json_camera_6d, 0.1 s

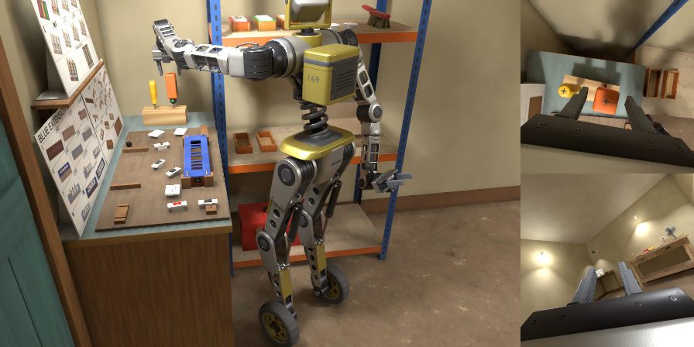R 535 21 1495, 43 -8 -90, -78 48 -41, 40. L -391 -439 1755, -2 65 76, 100 -3 5, 66. Base. Camera 1504, -1 -88 -47
{"right": {"position": [0.535, 0.021, 1.495], "rotation": [-0.463, -0.875, -0.141, -0.777, 0.477, -0.411], "gripper": 0.040}, "left": {"position": [-0.391, -0.439, 1.755], "rotation": [-0.058, -0.761, 0.647, 0.998, -0.033, 0.050], "gripper": 0.066}, "base": [0.000, 0.000, 0.000]}

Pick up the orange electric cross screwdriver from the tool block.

{"right": {"position": [0.536, 0.021, 1.495], "rotation": [-0.462, -0.875, -0.141, -0.777, 0.477, -0.411], "gripper": 0.040}, "left": {"position": [-0.391, -0.411, 1.770], "rotation": [-0.058, -0.761, 0.646, 0.998, -0.033, 0.051], "gripper": 0.066}, "base": [0.000, 0.000, 0.000]}
